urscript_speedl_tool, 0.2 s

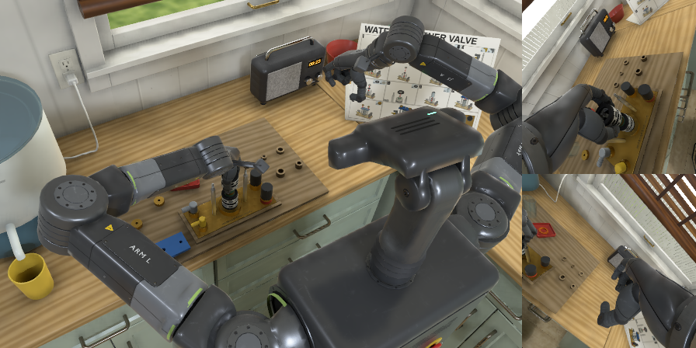R 227 690 865, 0 100 0, -67 0 75, 31, tips 16 15 107, 16 78 108, 6 44 74, -10 40 66, -21 39 60. L -38 863 723, 1 100 1, -15 1 -99, 34, tips 15 -22 124, 24 -71 125, 6 -72 124, -10 -43 56, -22 -42 51. Base. Camera 994, 3 75 66, 100 -5 0

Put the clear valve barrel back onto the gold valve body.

speedl(in_tool([0.000, 0.000, 0.000, 0.00, 0.00, 0.00]), a=5) # right
rq_move(173) # right
set_thumb([0.000, 0.000, 0.000]) # right
set_index([0.000, 0.000, 0.000]) # right
set_middle([0.000, 0.000, 0.000]) # right
set_ring([0.000, 0.000, 0.000]) # right
set_little([0.000, 0.000, 0.000]) # right
speedl(in_tool([0.000, 0.003, 0.056, 0.00, 0.00, 0.00]), a=5) # left
rq_move(204) # left
set_thumb([0.000, 0.000, 0.000]) # left
set_index([0.000, 0.000, 0.000]) # left
set_middle([0.000, 0.000, 0.000]) # left
set_ring([0.000, 0.000, 0.000]) # left
set_little([0.000, 0.000, 0.000]) # left
set_base([0.000, 0.000, 0.00])
